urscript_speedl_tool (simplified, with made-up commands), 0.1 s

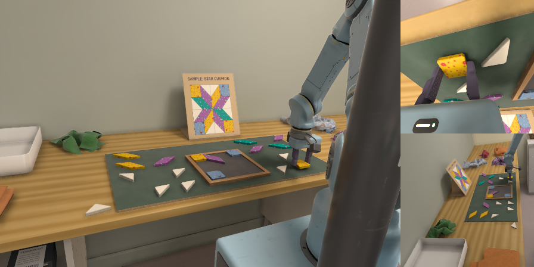R 334 372 847, 0 100 0, -93 0 -38, 46. Base. Camera 405, 1 32 95, 100 -4 0

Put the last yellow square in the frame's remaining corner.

speedl(in_tool([-0.010, 0.020, -0.082, 0.01, 0.00, 0.25]), a=5)
rq_move(98)
set_base([0.000, 0.000, 0.00])
